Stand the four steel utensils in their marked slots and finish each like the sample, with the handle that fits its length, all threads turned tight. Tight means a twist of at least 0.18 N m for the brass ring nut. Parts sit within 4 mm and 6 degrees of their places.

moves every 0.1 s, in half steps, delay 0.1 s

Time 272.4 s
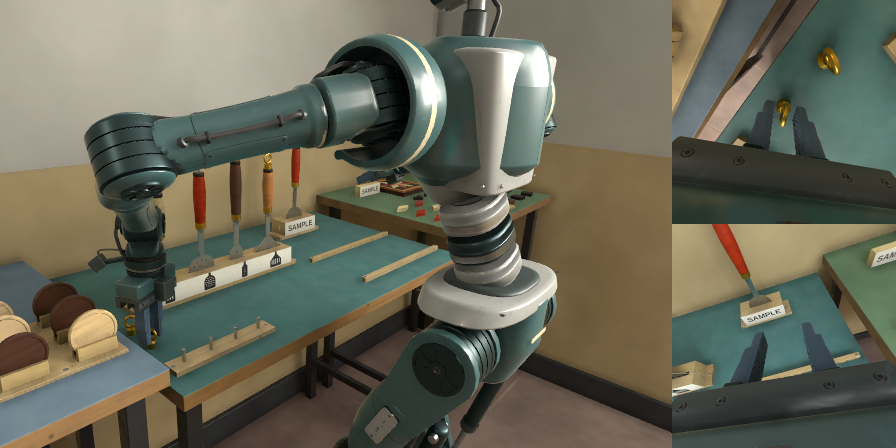C518 R522576601439548563572500570042e627529574 L420624451500600500526500597024e442529392

hold
L500500500500500500476
hold
hold
hold
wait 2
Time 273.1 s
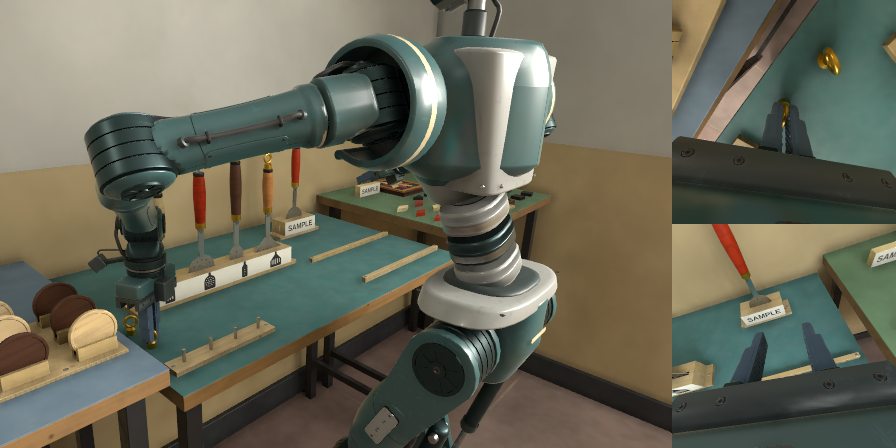C518 R522576601439548563572500570042e627529574 L420624451500600500526500597006e442529392

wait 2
L499474503500494500500
L501446508500486500500e500476489
L506422524500476500500e498472495
L511412539499466498500e495474502
L514408551499462498500
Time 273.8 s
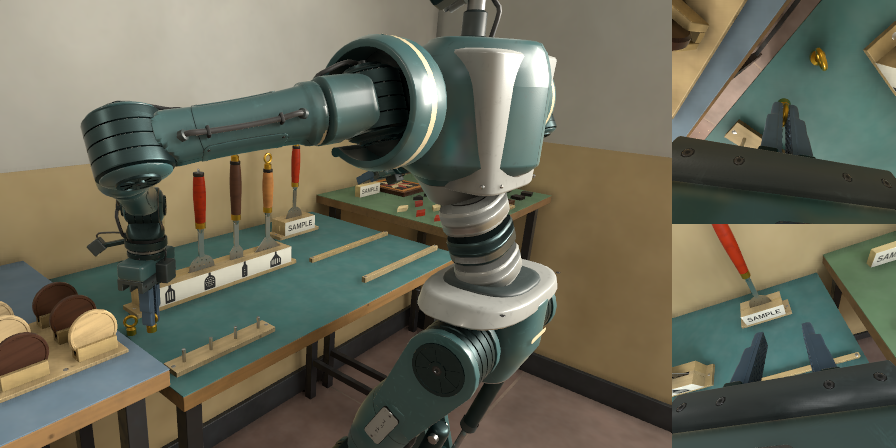C518 R522576601439548563572500570042e627529574 L421614454500600500516500599006e442525390

L515410559500462500500
L517414563500462500500
L518416564499462498500
L518418566499462498500
L519418568500462500500
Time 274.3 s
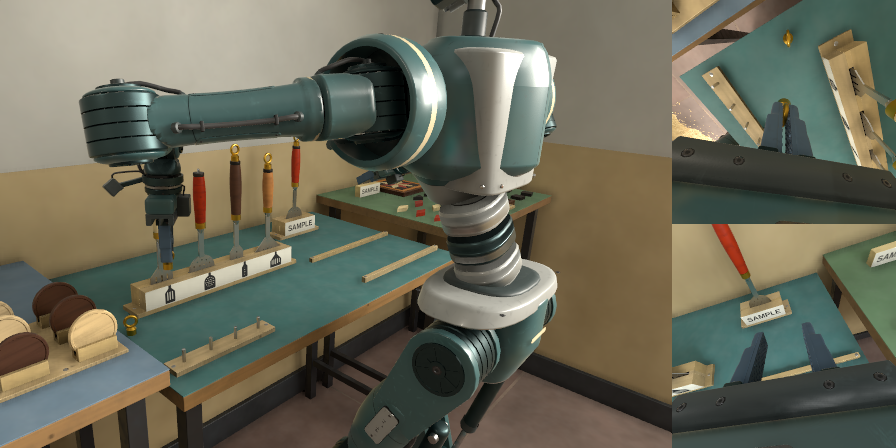C518 R522576601439548563572500570042e627529574 L425590469500600499480501598006e439521398

L519418568502462499500e484474557
L518418566502462499500
L517418567500462500500
L517420569500462500500
L515424574500462500500
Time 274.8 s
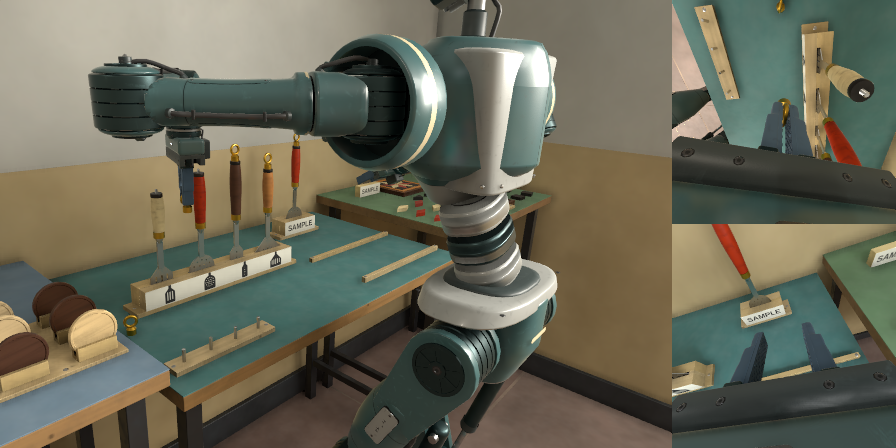C518 R522576601439548563572500570042e627529574 L430567488501600500446501584006e435514413

L511430578500462500500
L501444587500462500500
L494460590502464499500e513472588
L491482578502472499500
L489496555501480502500
